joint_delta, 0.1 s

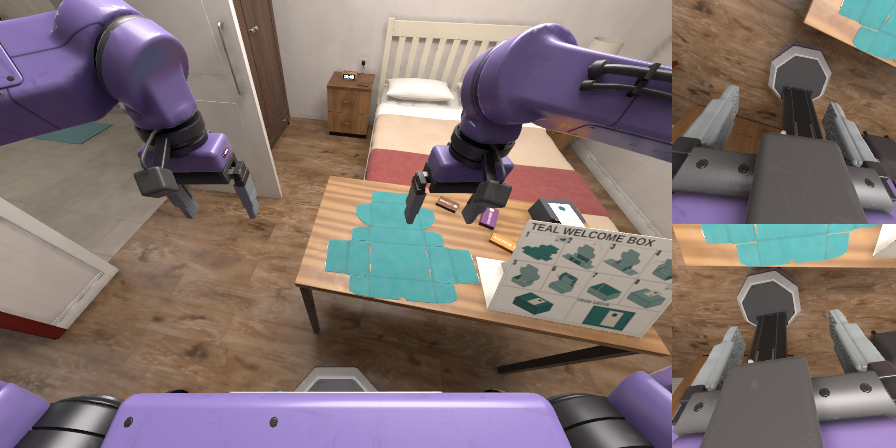R joints 150 50 60 117 -13 -112 94, 377 -180 418, 1 0 -100, 0 -100 0, 94. L joints 159 48 53 116 98 112 -163, 373 195 437, 1 0 -100, 0 -100 0, 94. Torso joints 787. Base. Head 0 52. Camera 119 4 716, 62 0 -79, 0 -100 0

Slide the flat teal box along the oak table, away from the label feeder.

R501503499501500499499500 L498496501497501499501500 B524499451 E500500
